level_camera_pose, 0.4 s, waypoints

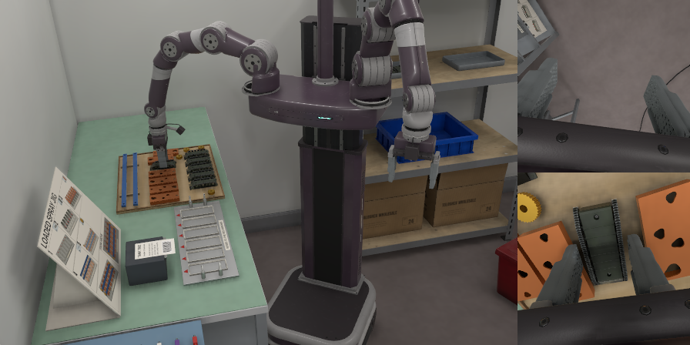R -427 995 1954, 1 100 0, 7 0 -100, 50. L 361 738 1276, 0 100 0, 91 0 -42, 94. Base. Camera 1031, -3 48 88, 100 5 0
R393749738501600500507500400050 L590684569500600500591500458094 B500500500

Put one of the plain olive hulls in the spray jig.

R393749738501600500507500400035
